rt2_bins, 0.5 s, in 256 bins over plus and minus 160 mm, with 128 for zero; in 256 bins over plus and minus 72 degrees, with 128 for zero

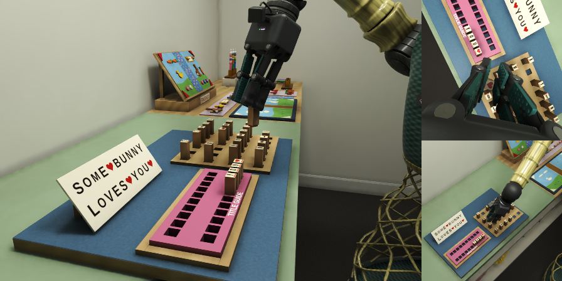R 697 128 936, 37 17 -91, 42 -91 1, 15. Camera 866 703 1036, -16 -94 -30, -99 16 1

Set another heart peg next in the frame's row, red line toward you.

0 171 215 117 128 128 179 236
